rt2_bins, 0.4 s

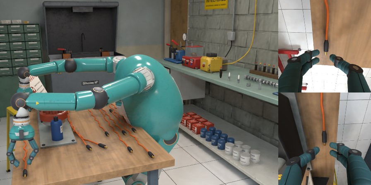R 681 -189 67, 7 -13 -99, 99 9 6, 26, tips 0 -22 146, 12 21 147, -12 21 147. L 634 516 64, 6 11 -99, -100 -4 -6, 26, tips 0 22 145, 12 -21 147, -12 -21 147. Base. Camera 479 1633 595, -26 -93 -25, -96 28 -1

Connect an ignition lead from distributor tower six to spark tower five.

0 129 138 109 128 128 126 203 128 128 128 128 128 128 128 128 128 126 121 112 129 129 133 202 128 128 128 128 128 128 128 128 128 128 128 128
